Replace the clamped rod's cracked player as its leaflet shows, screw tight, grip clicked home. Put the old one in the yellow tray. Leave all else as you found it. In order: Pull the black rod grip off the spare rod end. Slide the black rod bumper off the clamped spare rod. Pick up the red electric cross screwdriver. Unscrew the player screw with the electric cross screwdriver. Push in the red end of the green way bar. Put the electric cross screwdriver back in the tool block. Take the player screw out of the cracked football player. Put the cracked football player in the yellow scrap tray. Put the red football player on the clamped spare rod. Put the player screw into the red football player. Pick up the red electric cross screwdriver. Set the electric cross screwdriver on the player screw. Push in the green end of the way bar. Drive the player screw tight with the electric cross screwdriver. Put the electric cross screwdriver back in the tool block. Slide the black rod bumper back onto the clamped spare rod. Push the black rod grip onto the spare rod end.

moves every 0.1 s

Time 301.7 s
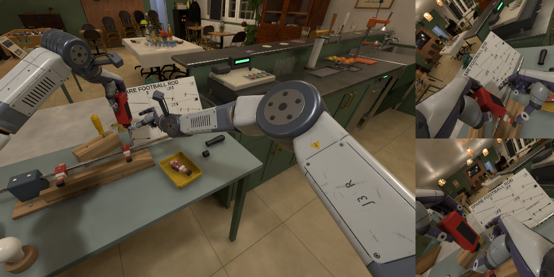C538 R435584388406535505505500600058t515497624i515596626m506543574r490540566l479539560e536537314 L424568389499600500494500400035t514478624i521428626m504427625r488434622l473412610e388556298 E502538

R474514499e481527499 L500499500
R476512498
R484508498
R492504496
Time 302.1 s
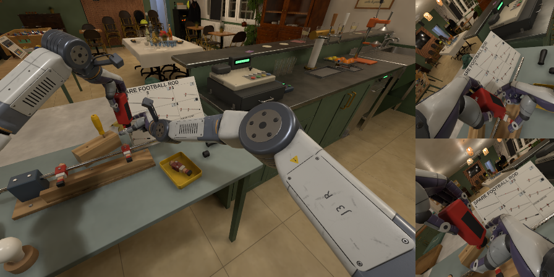C538 R426589387406534505505500600058t515497624i515596626m506543574r490540566l479539560e530546313 L424569389499600500494500400035t514478624i521428626m504427625r488434622l473412610e388556298 E502538

R497501492
R499499488
R499499485
R499500487e494483495
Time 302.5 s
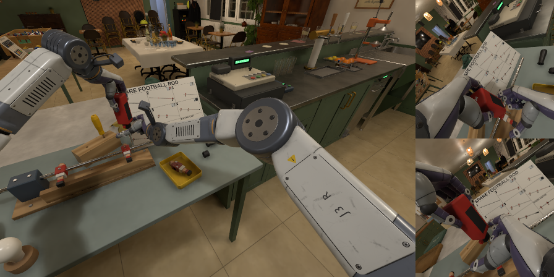C538 R425590384406534505505500600060t515497624i515599625m506543574r490540566l479539560e529542312 L424569389499600500494500400035t514478624i521428626m504427625r488434622l473412610e388556298 E502538

Ri500497500e495489496
R501500501
R505499509
R514496514i500498501e517510508
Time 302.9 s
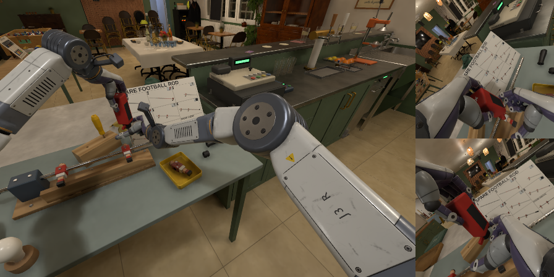C538 R425590383406534505505500600058t515497624i515597625m506543574r490540566l479539560e528540312 L424569389499600500494500400035t514478624i521428626m504427625r488434622l473412610e388556298 E502538

R522492515e527507510
R525491511i499500500e530504510
R522492505e526499507
R513495500i500501500
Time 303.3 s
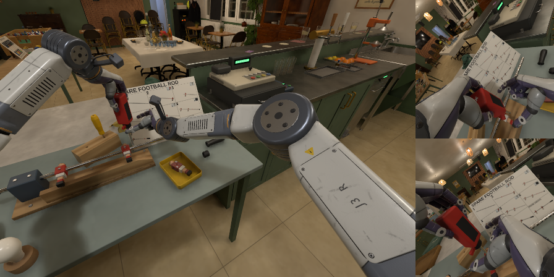C538 R433587388406534505505500600058t515497624i515596625m506543574r490540566l479539560e537542315 L424569389499600500494500400035t514478624i521428626m504427625r488434622l473412610e388556298 E502538

hold
hold
hold
hold
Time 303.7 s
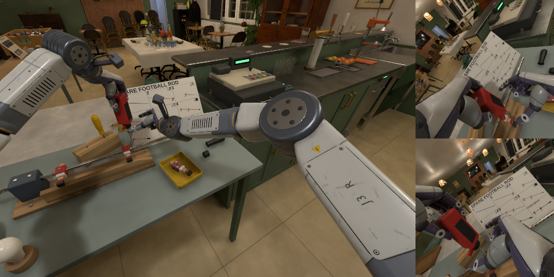C538 R434586388406534505505500600059t515497624i515597626m506543574r490540566l479539560e539541316 L424569389499600500494500400035t514478624i521428626m504427625r488434622l473412610e388556298 E502538

hold
hold
L492500503
L483502507501499499500
